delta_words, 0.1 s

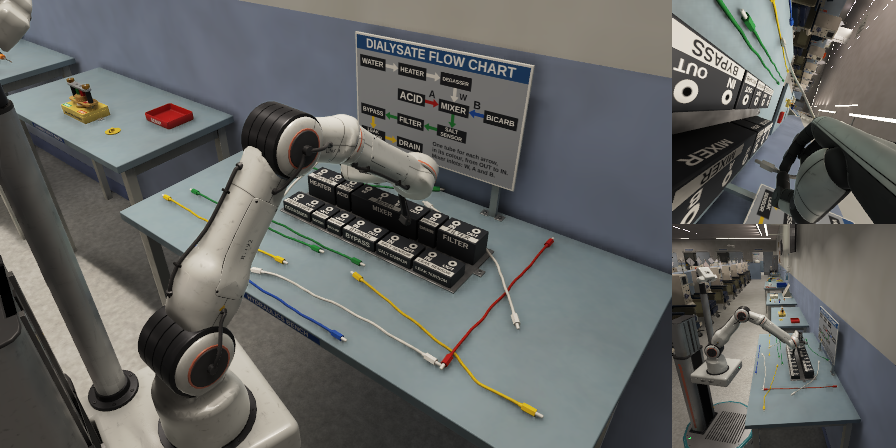R 51 693 1262, 17 34 93, -98 -4 19, 0, tips 26 56 155, 27 75 157, 9 65 89, -14 61 79, -31 59 72. Base. Camera 836, -3 57 82, 100 5 0

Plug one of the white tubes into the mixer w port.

R right 0t500508496i501492496m500500500r499501500l501500500
